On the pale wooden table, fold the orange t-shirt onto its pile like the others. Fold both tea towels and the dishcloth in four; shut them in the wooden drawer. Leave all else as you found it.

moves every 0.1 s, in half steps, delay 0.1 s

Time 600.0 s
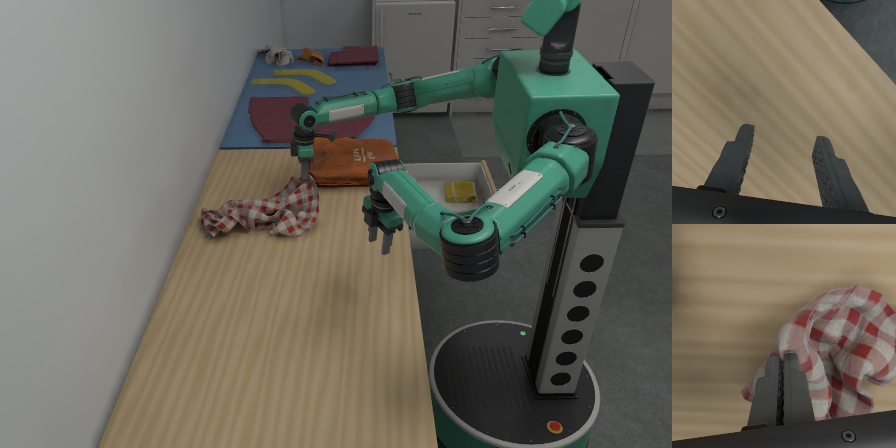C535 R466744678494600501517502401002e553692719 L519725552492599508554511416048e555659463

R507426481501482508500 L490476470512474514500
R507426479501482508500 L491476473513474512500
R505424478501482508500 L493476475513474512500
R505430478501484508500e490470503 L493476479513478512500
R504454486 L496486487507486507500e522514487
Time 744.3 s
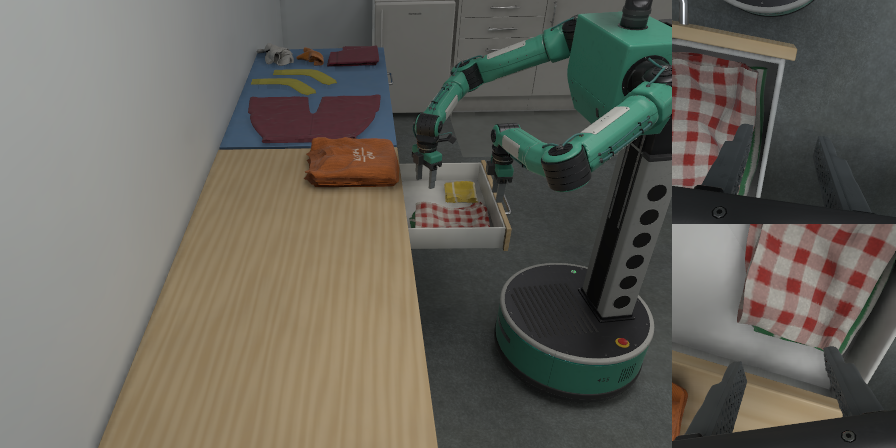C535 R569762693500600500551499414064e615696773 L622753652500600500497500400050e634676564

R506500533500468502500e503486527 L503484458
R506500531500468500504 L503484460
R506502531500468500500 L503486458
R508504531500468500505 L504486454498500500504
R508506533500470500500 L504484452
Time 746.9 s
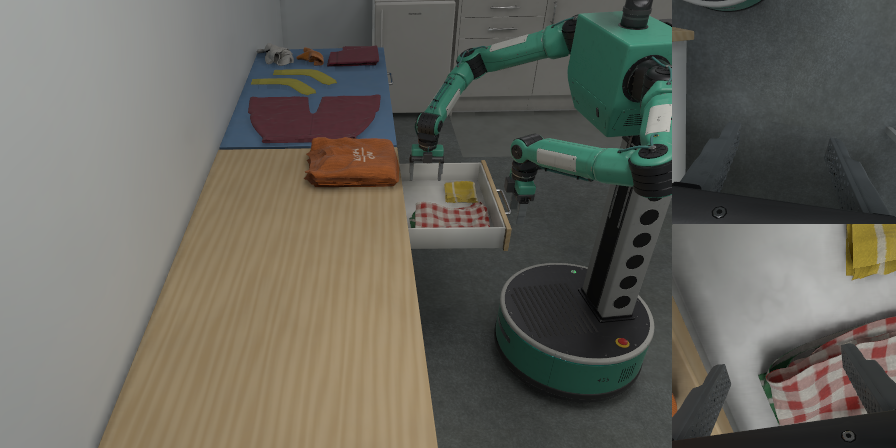C535 R574774719499600499599501490091e624692795 L624742608500600500497500400069e670661531

R498498482497532508500
R496496483499532508494
R498498484497532506500
R496498481497532506494
R496498483497532506500
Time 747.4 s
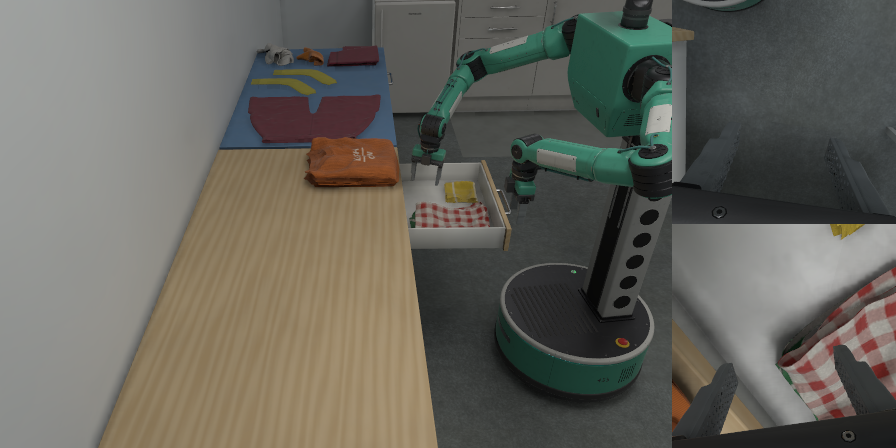C535 R573774714492600498592507461073e624694793 L624742608500600500497500400069e670661531

R496498483497532508494
R498498486497532508500
R498498486497530506493
R496498485497532506500
R496498485497532508495
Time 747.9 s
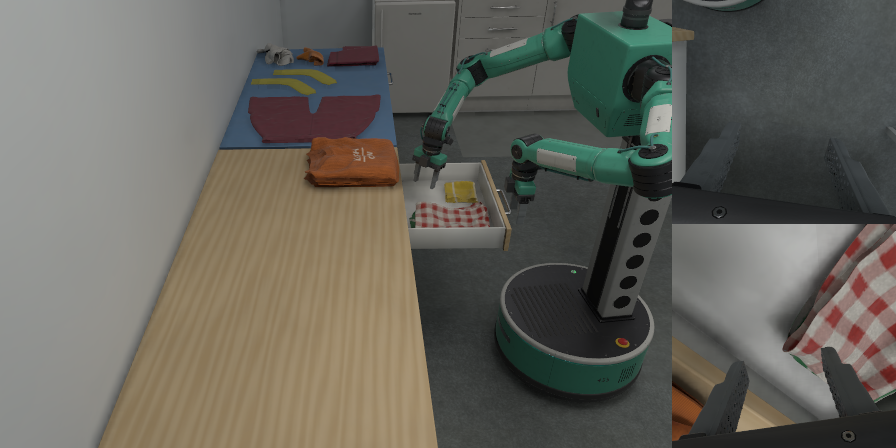C535 R571774710485599499576511436060e624698790 L624742608500600500497500400069e670661531

R498500484497532506500
R498504482495532505495
R494506481493530505500e498512482
R494510481491530505495
R494514481494532503500
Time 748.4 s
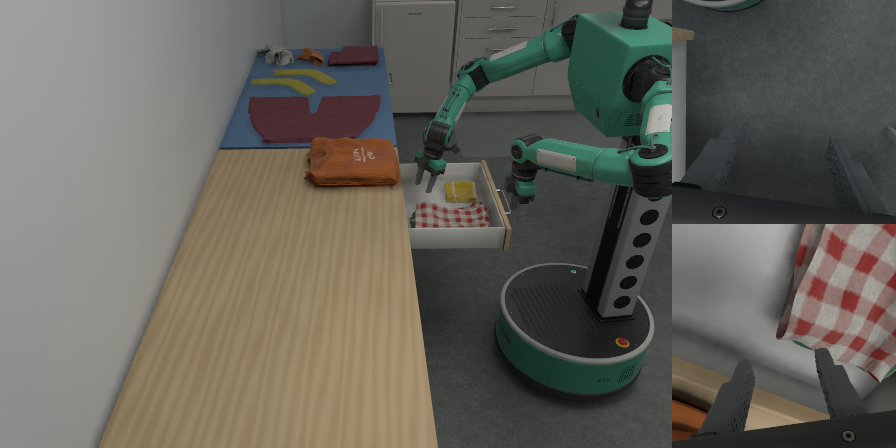C535 R570775705480598500553511416045e624702786 L624742608500600500497500400069e670661531

R496518481494532503494
R494516483493532505500
R496518487493532505495
R497518490493532505500
R497520494493530505497
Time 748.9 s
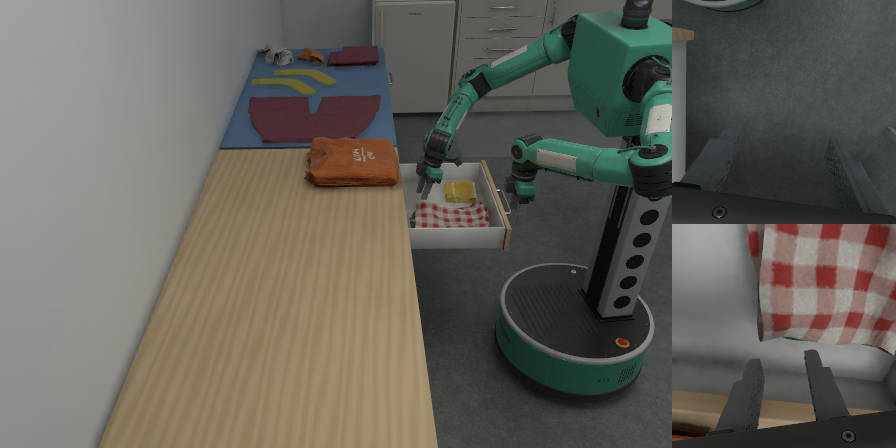C535 R568780700476597500525506403034e625707780 L624742608500600500497500400069e670661531

R497536494492530503500
R497552496492530501500
R500554500494524501500e509524479
R500540500496516501500
R500522502498508502500
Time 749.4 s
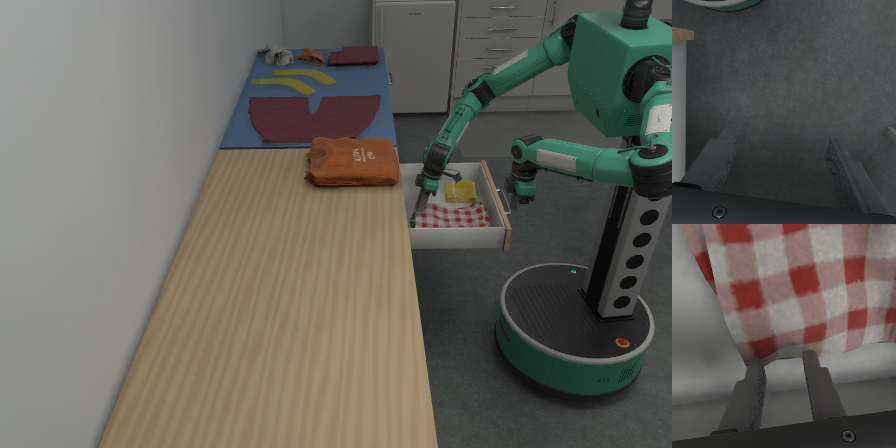C535 R567792699475597500500500400031e628714775 L624742608500600500497500400069e670661531

hold
hold
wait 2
R502502500
R502506500500502500500
R502508502
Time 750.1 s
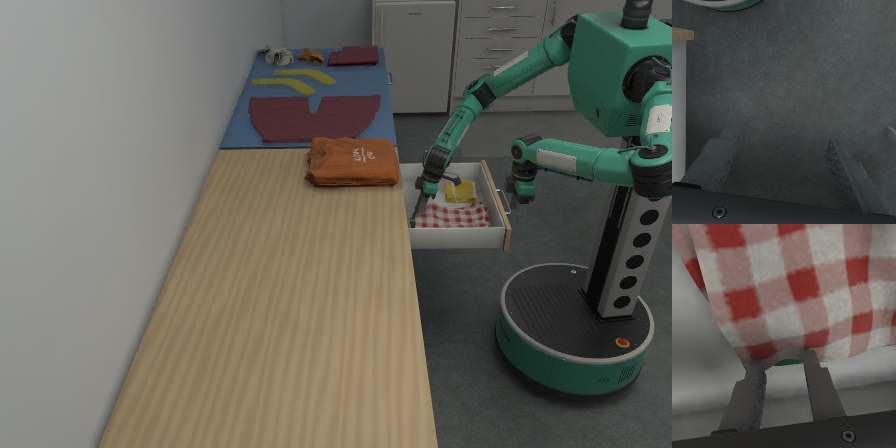C535 R567794699474597500498500400031e629716774 L624742608500600500497500400069e670661531

R502506502
R502506500
R502506500
R502506502
R502508502
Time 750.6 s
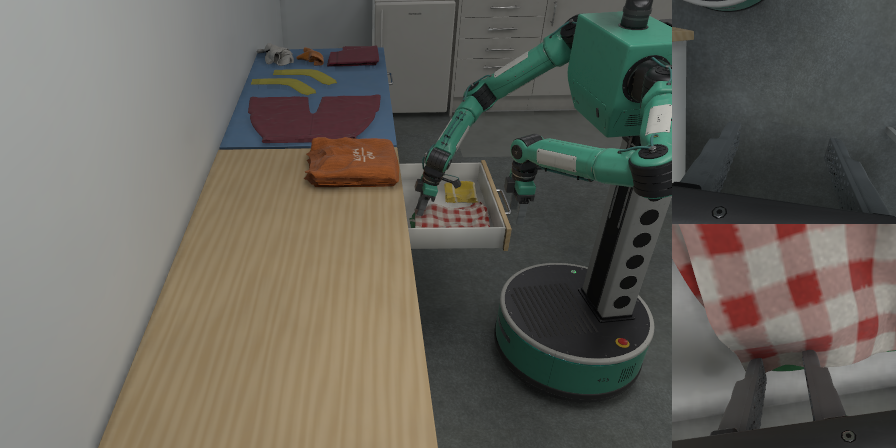C535 R567796698474597501497500400031e629716773 L624742608500600500497500400069e670661531

R502508500
R502506500
R502506502
R502508502
R502508502
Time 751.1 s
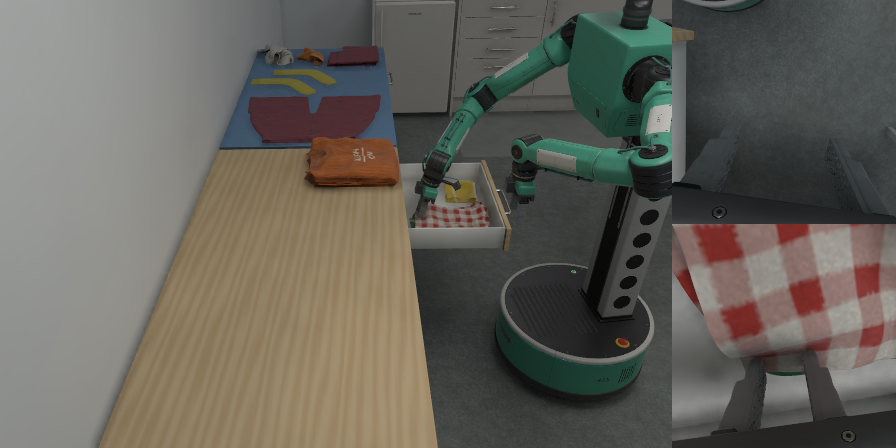C535 R567798699474597501497500400031e630717773 L624742608500600500497500400069e670661531

R500506502
R500506502500500500497
R502508500500500500509
R502508500
R502496502
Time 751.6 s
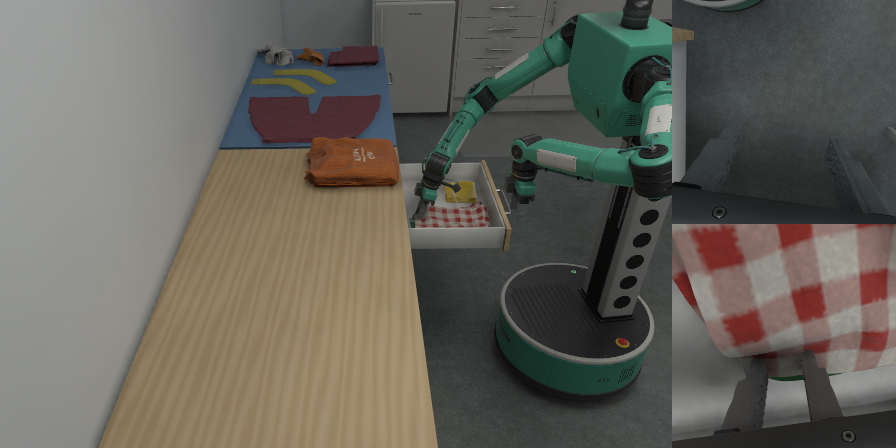C535 R567800699474597501497500400030e630718772 L624742608500600500497500400069e670661531

hold
hold
hold
hold
hold
R504480501
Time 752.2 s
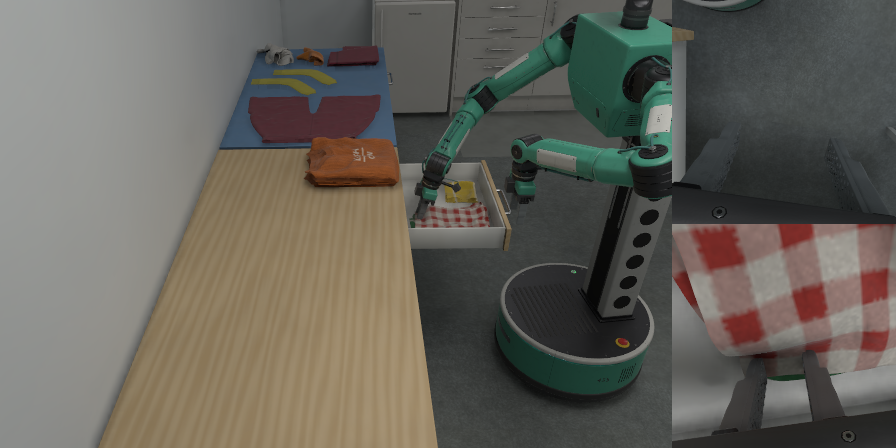C535 R567800699474597501497500400030e630718772 L624742608500600500497500400069e670661531

R506456501
R510434501
R516420500500502500506
R526414503e490474529
R533418506500500498509e492472531
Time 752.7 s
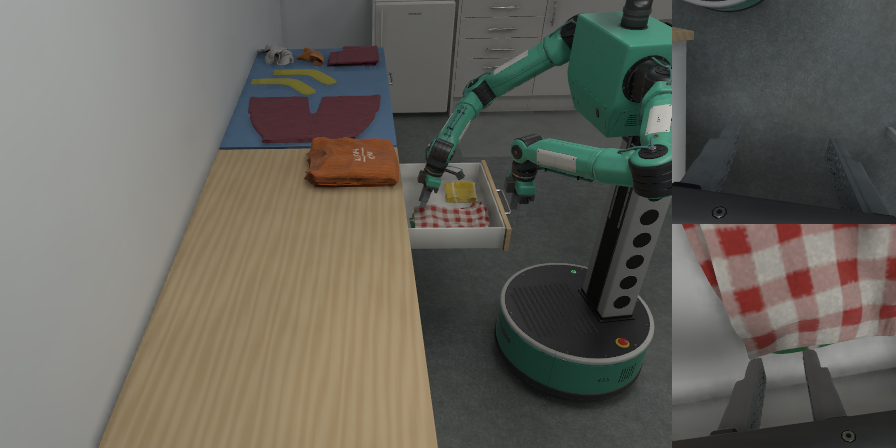C535 R569785698474597501497500400036e629715777 L624742608500600500497500400069e670661531

R543424510e498476534
R553434511
R565444514
R575456514500500500503
R581470513500500502500
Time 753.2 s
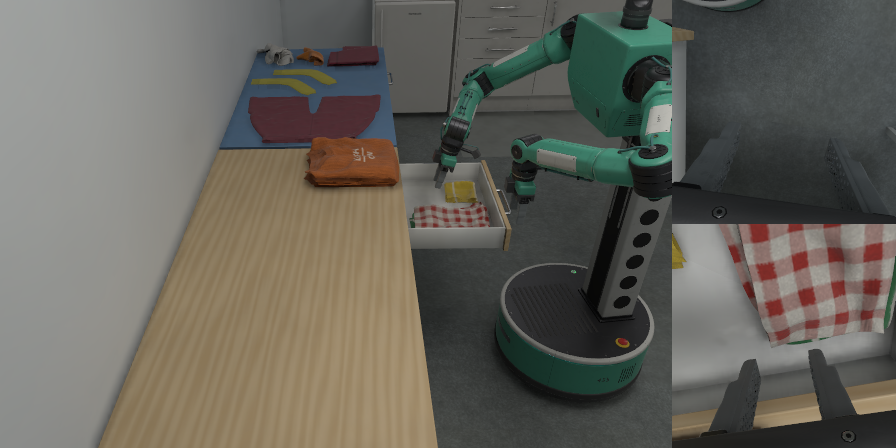C535 R583767701475597501497500400043e630709787 L624742608500600500497500400069e670661531

R583478513
R585484513502500502500e519502527
R583486513
R567492511500500502500
R546496506
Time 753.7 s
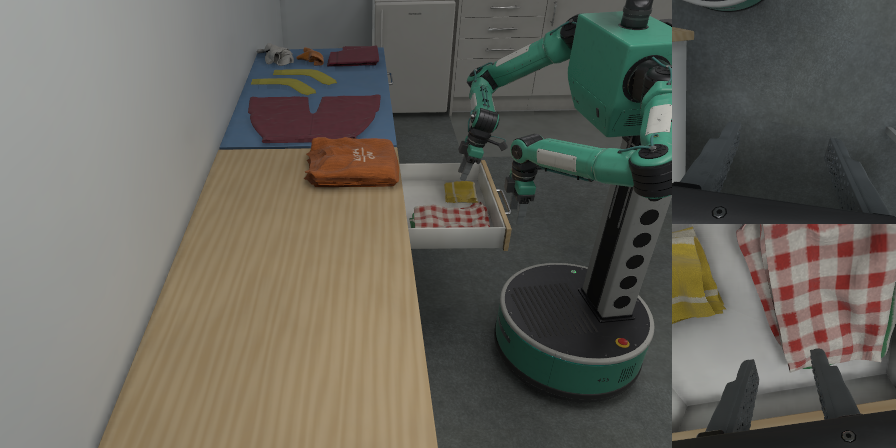C535 R605762704473596501497500400043e636710795 L624742608500600500497500400069e670661531

R526498503
hold
hold
hold
R519498507500500502500
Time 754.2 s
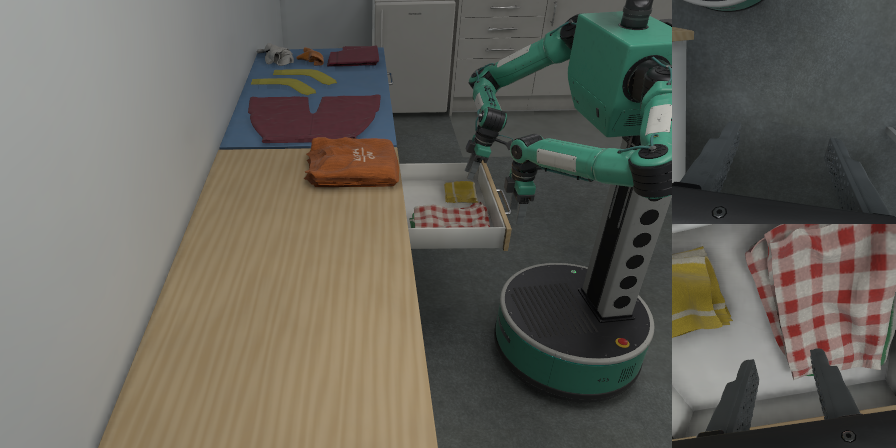C535 R610762704472596500497500400043e638711796 L624742608500600500497500400069e670661531

R543500512501500504500
R567502515501500506500
R581506516501500506500e526512517
R585508517501500508500
R585512517501498508500
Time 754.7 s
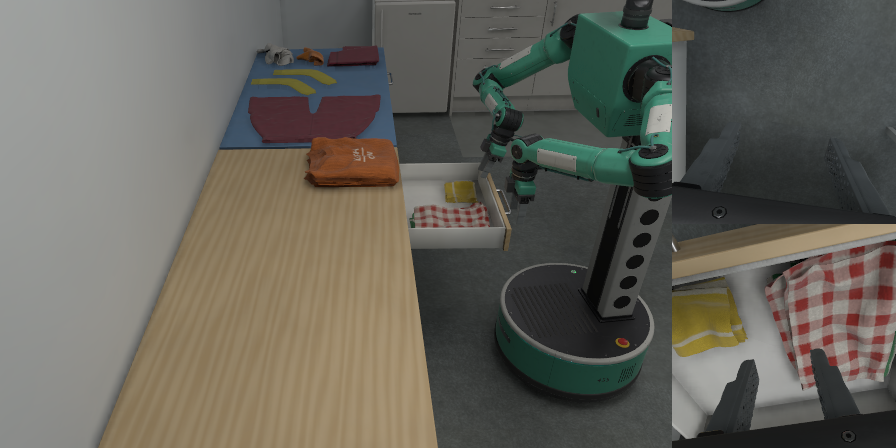C535 R624763708468595501497500400043e643714799 L624742608500600500497500400069e670661531

R587516517501498508500
R583522517501500510500e537524509
R579532514501500510500e538526505
R573544511501500508500e542526503
R563556510501500508500e542526501
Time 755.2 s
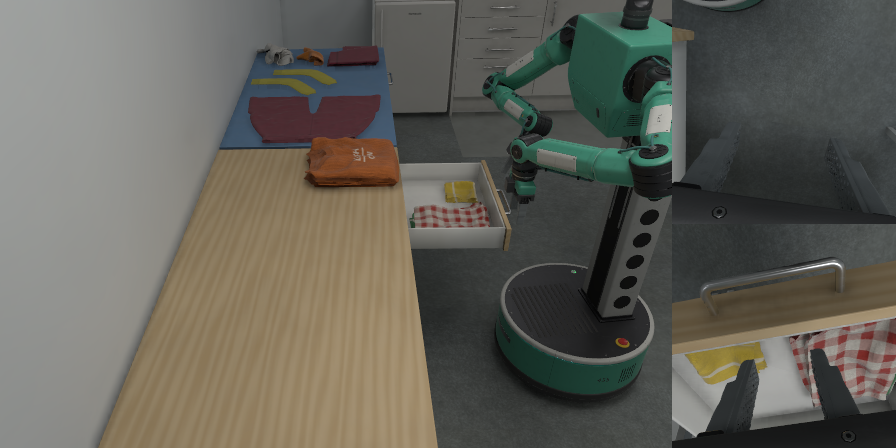C535 R646769711460592501498500400043e653720802 L624742608500600500497500400069e670662531

R551566509501500510500e538524499
R529576506501500510500e529520498
R510584501499500508500e521516495
R498586500499500506500e515514492
R498582502499500504500e514514488
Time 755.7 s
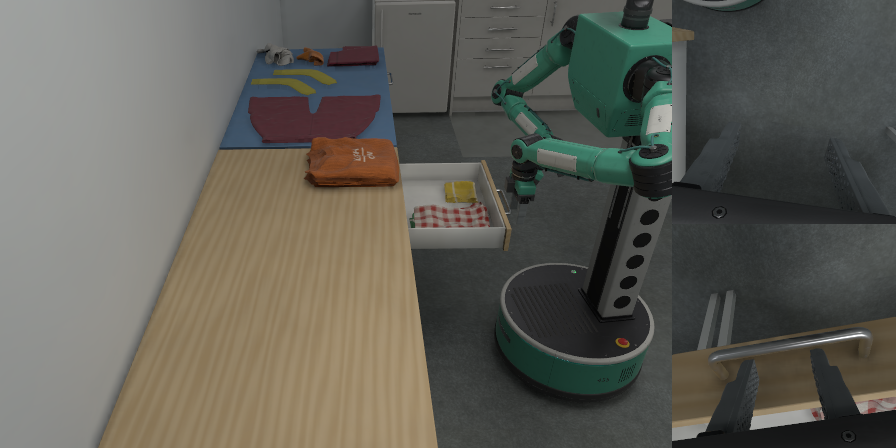C535 R655789712452588501497500400043e662726802 L624742608500600500497500400069e670662531

R498566502499500504500e509512489
R500546502e505508491
R500522502500500502500
hold
hold
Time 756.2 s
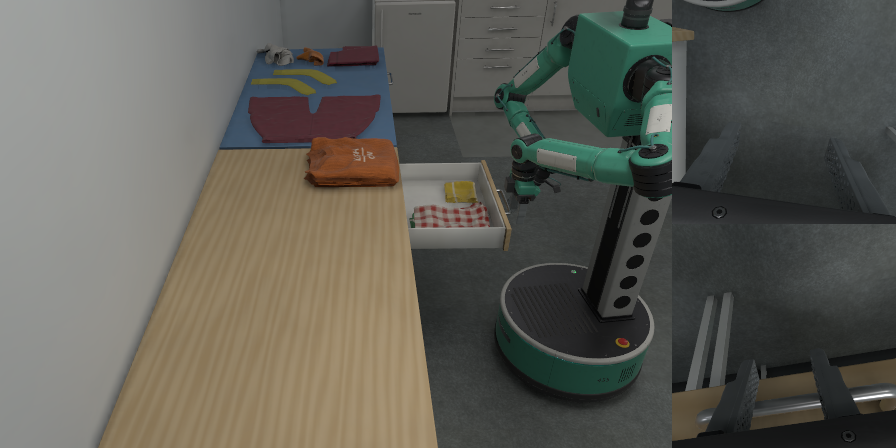C535 R654802713450587502497500400043e665729799 L624742608500600500497500400069e670661531

hold
R492500499
R486500498
R484500498
R484498500
R482498502
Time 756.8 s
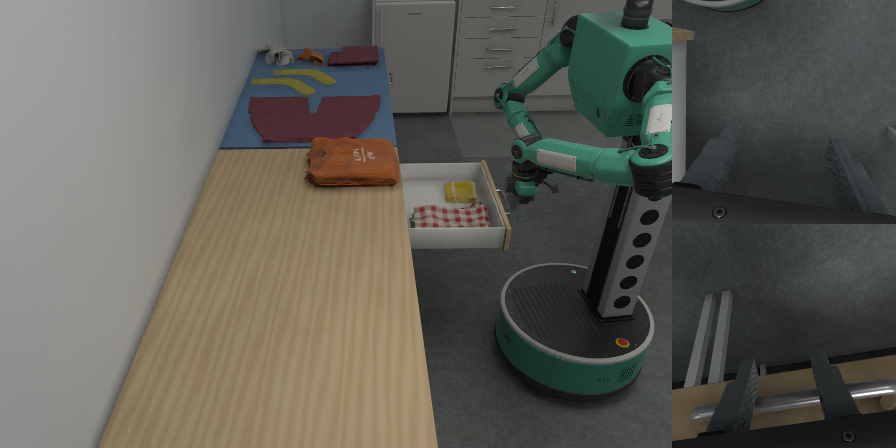C535 R651802712450587502497500400043e664729799 L624742608500600500497500400069e670661531

R482500502
R475498503
R471498502
R467498502
R466498502e482490500
